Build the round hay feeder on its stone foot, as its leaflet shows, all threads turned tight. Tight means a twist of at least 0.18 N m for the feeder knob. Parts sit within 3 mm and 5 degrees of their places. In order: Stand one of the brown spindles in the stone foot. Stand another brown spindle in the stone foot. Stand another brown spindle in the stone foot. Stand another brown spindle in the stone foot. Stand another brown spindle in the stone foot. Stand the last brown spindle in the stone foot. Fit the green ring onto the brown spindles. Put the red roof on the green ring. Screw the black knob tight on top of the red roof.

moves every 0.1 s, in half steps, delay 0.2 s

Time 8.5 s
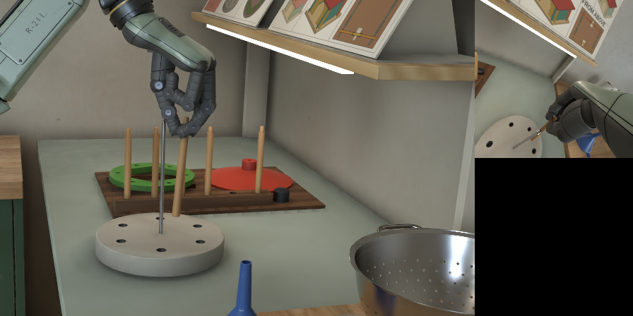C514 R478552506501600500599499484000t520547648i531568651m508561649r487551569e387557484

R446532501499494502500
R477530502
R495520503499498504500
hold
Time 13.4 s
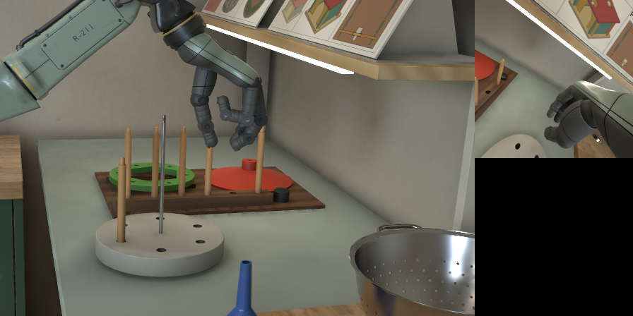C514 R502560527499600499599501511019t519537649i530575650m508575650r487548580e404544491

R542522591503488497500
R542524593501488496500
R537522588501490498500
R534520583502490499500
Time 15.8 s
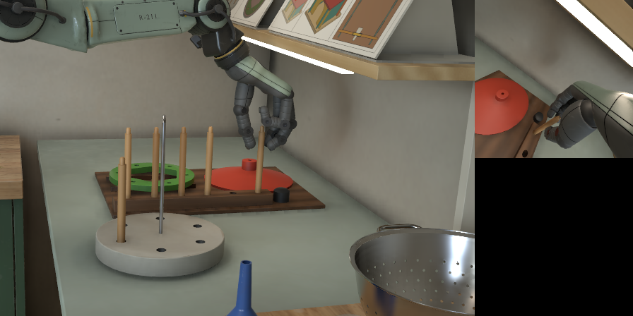C514 R516572578500600500596500527019t519537649i530575650m508575650r487548580e417512517

Rt500506500i500494500m500495500
Ri500494500m500495500
Rt500505500i500494500m500495500
Rt500505500i500494500m500495500
Rt500505500i500494500m500495500
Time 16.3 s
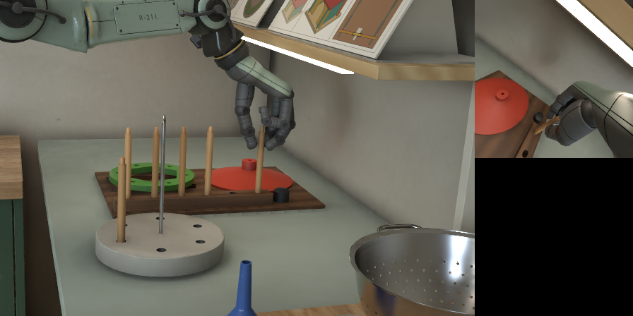C514 R516572578500600500596500527008t519542649i531569650m508570650r487548580e417512517

Rt500501500m500499500
Rt501504498i499497498m500498498r500500499
Rt501507497m500497498r500500496
Rm500498499
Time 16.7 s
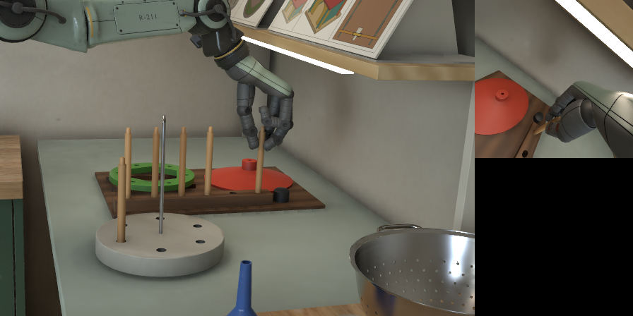C514 R516572578500600500596500527003t519544649i531564651m508567650r487548580e417512517

Rt500505499m500497500r500500496
Ri500497499m500497499r500500497
Rr500501497
R500496500t500506499
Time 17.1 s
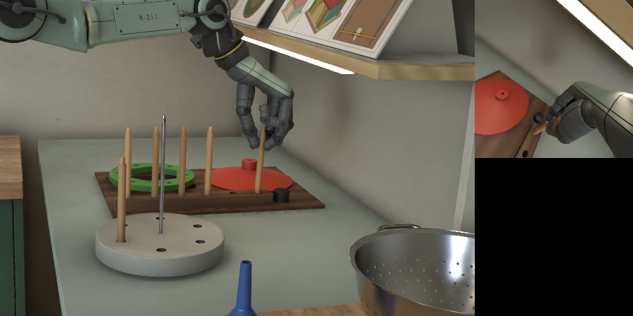C514 R516572578500600500596500527002t520545649i531565650m508567650r487548575e417513517

R500484500i499498500r500501498
R499470498
R496464493t500505498r500501499
R494464484
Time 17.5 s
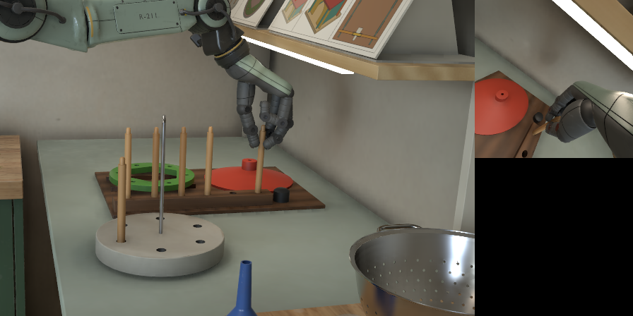C514 R516569578500600500596500527001t520545649i531564650m508567650r487549572e417513517

R487476465
R478490448t500506498i500497499m499496498
R473496434t500507498r500500499
R470494425r500501498
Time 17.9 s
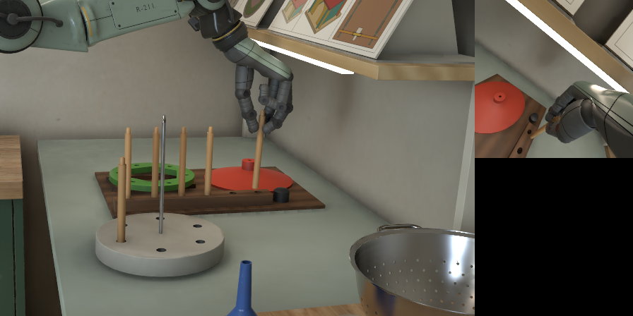C514 R514563572500600500596500527001t520545649i531564650m508567650r487550571e414522512

R468494416m500496498
R466494409
R468492403
R471490400
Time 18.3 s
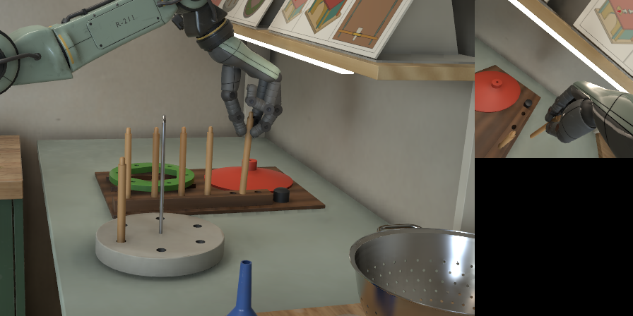C514 R507561555501600500596499527000t520546648i531564650m508567650r487551570e408536502

R473490400
R473490400
R471490400
R461494403
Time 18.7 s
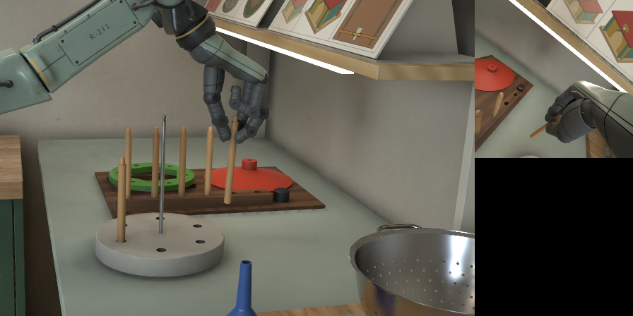C514 R500559534501600500596499527000t520546648i531564650m508567650r487551570e403545491

R452500407
R444504413
R438508418
R440510428
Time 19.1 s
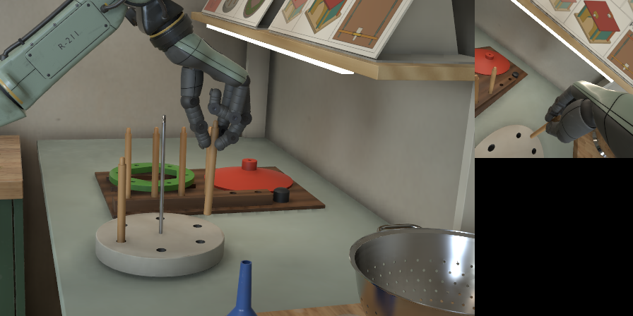C514 R491558513501600500596499527000t520546648i531564650m508567650r487551570e395553480

R448514441
R469520464
R485522485
R497514497t499505499i499498499
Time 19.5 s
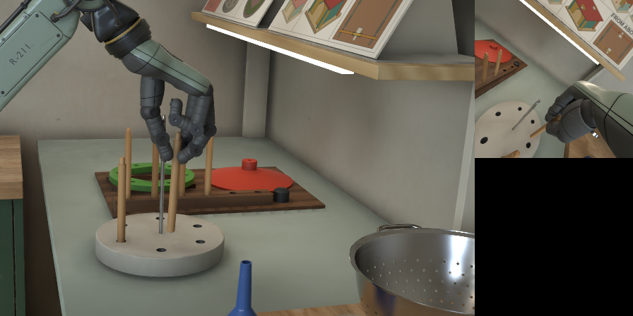C514 R479561498501600500596499527000t520546648i531564650m508567650r487551570e386559474

R500506500t499504499m500497499r500499501
hold
Rr500499502
hold
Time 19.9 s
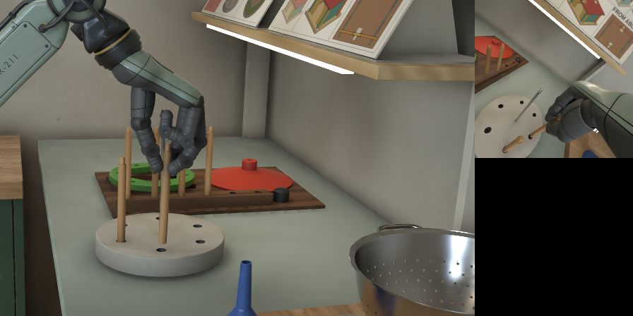C514 R478563498500600500596500527001t519546649i531563650m508567650r487550570e385560473

hold
R501506498
R499512496
R499514498
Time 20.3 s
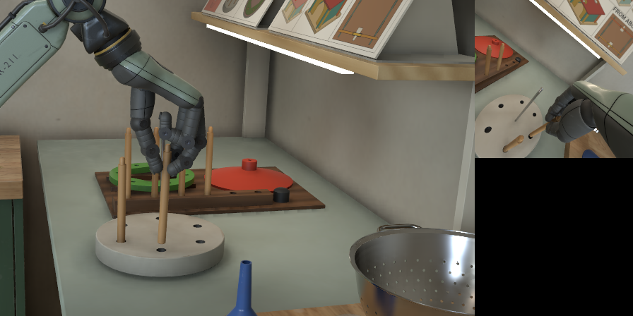C514 R478563498500600500596500527001t519546649i531563650m508567650r487550572e385560473

R498516499
R498518499
R498520501
R498520501
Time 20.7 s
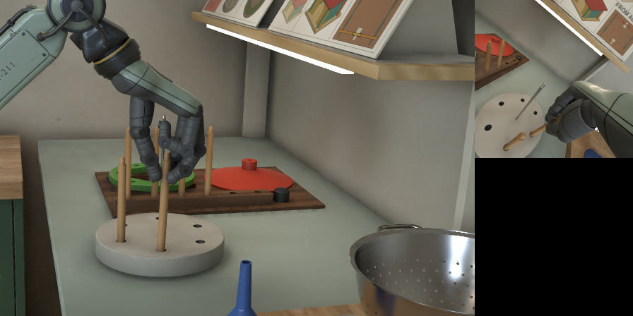C514 R478567497500600500596500527001t519546649i531563650m508567650r487550572e382561473

R498518501
R498510501
R498504501
hold
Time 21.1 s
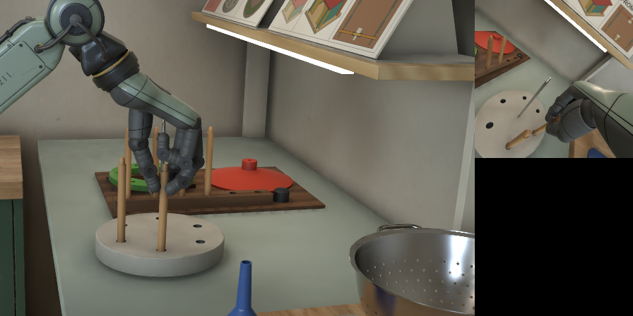C514 R477571498500600500596500527001t519546649i531563650m508567650r487550572e380562473

hold
Rt500503499i500499500
Rt500501500m500499500
Rt500499500i500501500m500501500
hold
Rt500499500m500501500
Rt500499500i500501500m500501500
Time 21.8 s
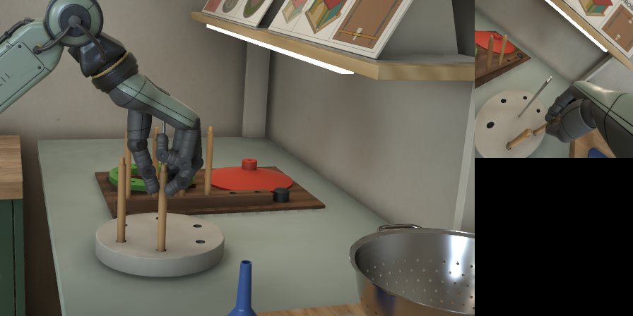C514 R477571498500600500596500527002t519544649i531564650m508568650r487550572e380562473

Rt500497500i500503500m500503500
Rt500496500i500508500m500506500r500499502
Rr500499505
Rt500499500m500501500r500499506
R500498500i500501500r500500505
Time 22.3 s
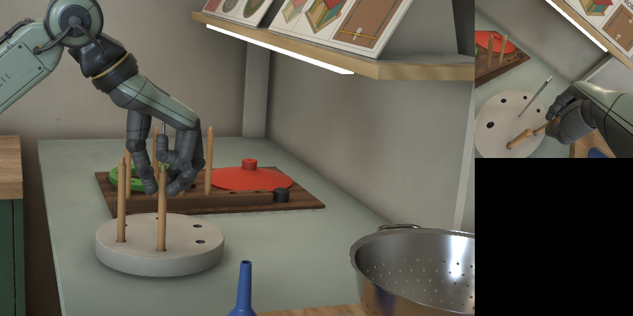C514 R477571498500600500596500527011t519541649i531570650m508573650r487549573e380562473

R500486500t500497500i500503500m500502500r500500503
R500470500
R502448501m500502500
R503434503500498500500
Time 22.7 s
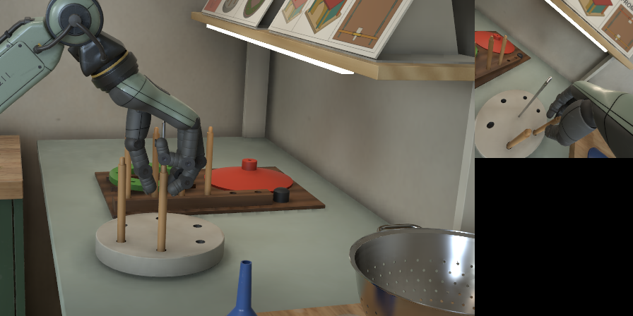C514 R477569498500600500596500527016t519539649i531574650m508574650r487549579e382561473

R513446514500492500500
R525472528500486500500
R541490545500480500500
R551498563500472500500
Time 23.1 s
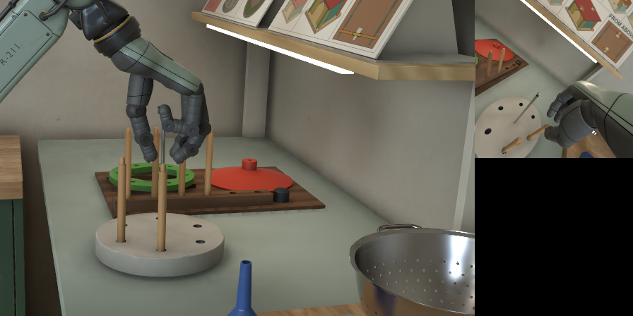C514 R479557500500600500595500531019t519537649i531575650m508575650r487549579e390557475

R549498577500468500500
R541498587500466500500
R529496594502464499500
R515498598502464499500
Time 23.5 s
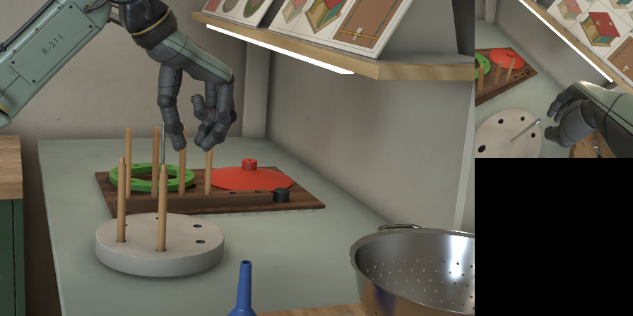C514 R489556514499600499586501550019t519537649i531575650m508575650r487549579e401549480

R507500600501466498500
R502502601501466498500
R500502600502464499500
R500502602502464499500
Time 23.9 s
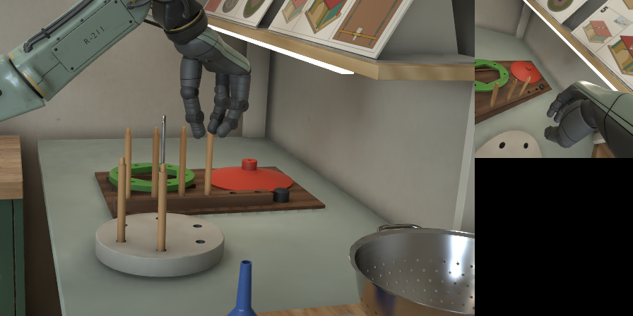C514 R493556535500600499570501572019t519537649i531575650m508575650r487549579e407543489

R498502599502466499500
R497502597502468499500
R498504585502472501500
R499506568502476501500
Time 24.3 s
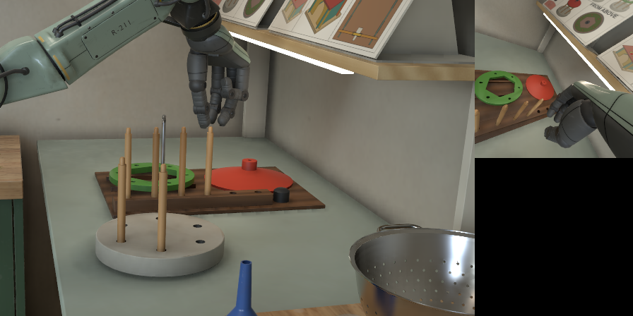C514 R493557557500600499549501587019t519537649i531575650m508575650r487549579e412534498

R498512541502484499500
R499518518
R499516504501498498500
hold
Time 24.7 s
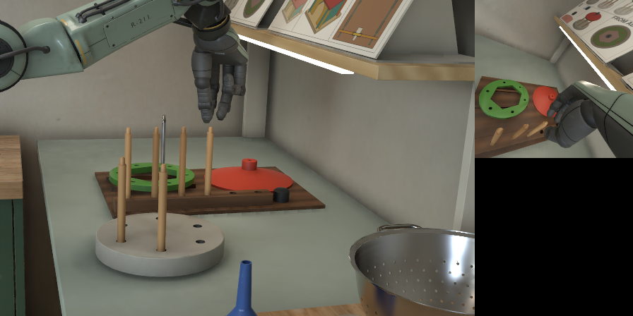C514 R493558570500600500535500594019t519537649i531575650m508575650r487549579e414529503

hold
hold
hold
R500510500
R500520500
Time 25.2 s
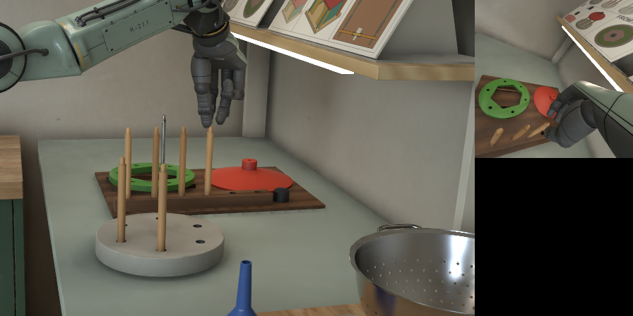C514 R493560570500600500534500594019t519537649i531575650m508575650r487549579e414529503

R499532502
R499538502t500503500i500498500m500498500
R500534500t500507500i500495500m500494500
R501524498i500495500
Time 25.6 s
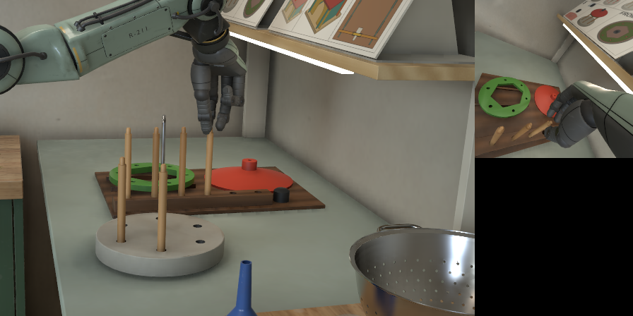C514 R493565570500600500534500594019t519537649i531575650m508575650r487549579e413531502

Rt500506500i499494500m500494500
R500502500t500505500i499494500m500494500
Rt500505500i500494500m500494500
Rt500502499i500498499m500499499
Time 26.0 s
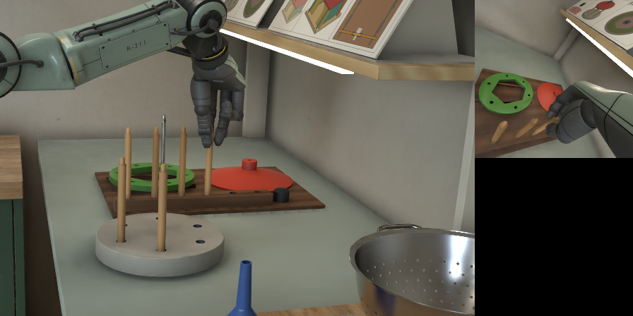C514 R493570570500600500534500594005t519544649i531569650m508568650r487549579e412531502

Rt501506497i499498498m500499498r500500499
Rt501508497i499497498m500498498r500500496
R500498500
R500482500r500500496
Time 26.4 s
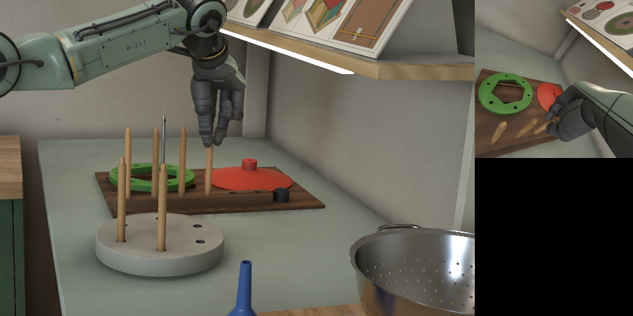C514 R493569570500600500534500594002t519546648i531568650m508566650r487549579e412531502

R499464498t501506498r500500497
R499450489r500500497
R498448477r500501497
R499464446
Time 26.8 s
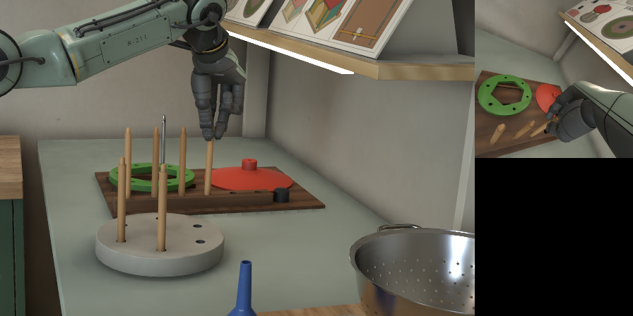C514 R492564570500600500534500594001t519547648i531568650m508566650r487549573e413530502

R500486413t501505499r500501498
R500498394
R501500390r500501498
R499502389
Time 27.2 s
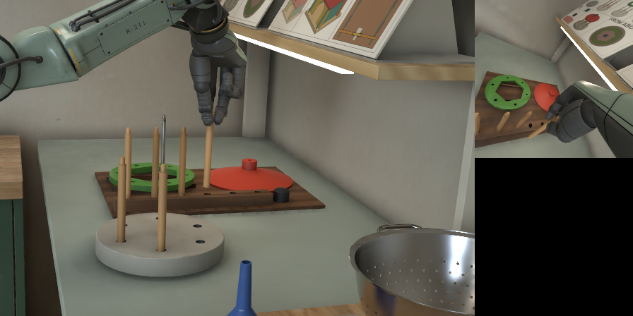C514 R492558556501600500535500594001t519547648i531568650m508566650r487550570e413535494

R499502389
R499500389
R499500389
R500502394
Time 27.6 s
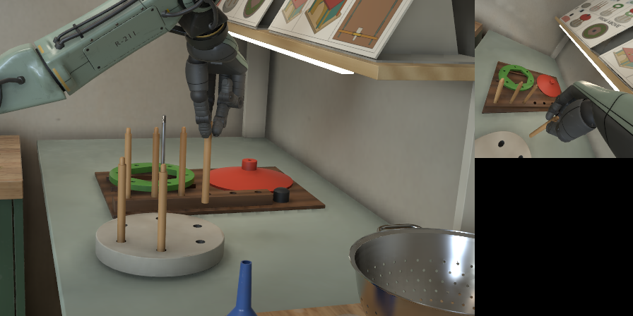C514 R492558532501600500535499594001t519547649i531568650m508566650r487551569e411540481

R500504406
R501512440
R500520471
R498516491
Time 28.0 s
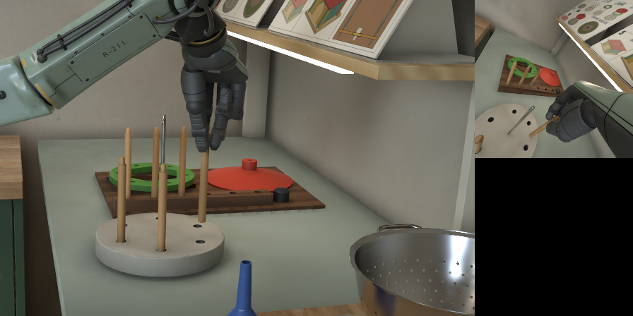C514 R492558510501600500535499594001t519547649i531568650m508566650r487551569e411542472

hold
R500500500
hold
hold
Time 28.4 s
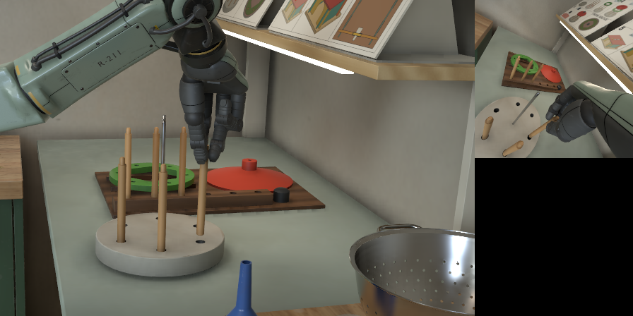C514 R492561508500600500534500594001t519547649i531568650m508566650r487551569e410543471

hold
R502506501
R502512499
R501516496
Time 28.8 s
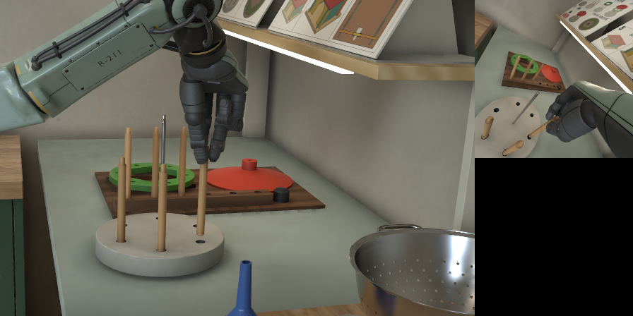C514 R492561508500600500534500594001t519547649i531568650m508566650r487551569e410543471

R501516498
R500518500
R499520498
R497520495
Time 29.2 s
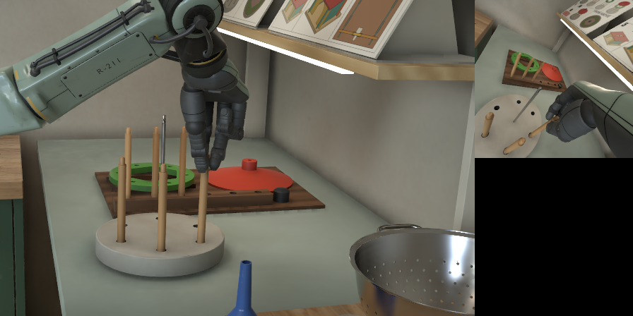C514 R492565508500600500534500594001t519547649i531568650m508566650r487551569e409544471

R497518495
R499510498
hold
hold
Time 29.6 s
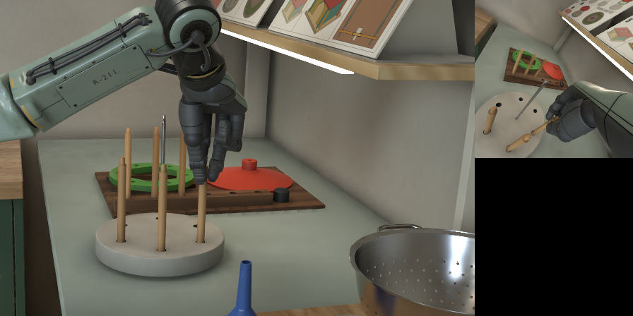C514 R492568507500600500534500594001t519547649i531568650m508566650r487551569e407545471

Rt501503499i499498499m500499500
R500500500t500501500i500499500m500499500
Rt500499500i500501500m500501500
hold
Rt500499500i500501500m500502500
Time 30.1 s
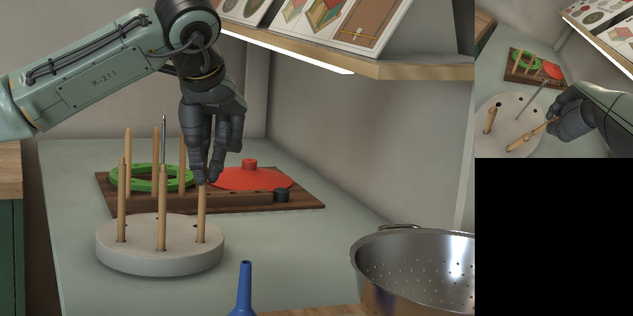C514 R492568507500600500534500594004t519545649i531569650m508567650r487551569e407545471

Rt500498500i500501500m500502500
Rt500496500i500505500m500505500
Rm500505500
Rt500497500i500502500m500503500r500499503
Ri500499500r500499506
R500490500t500497500i500501500m500502500r500499507
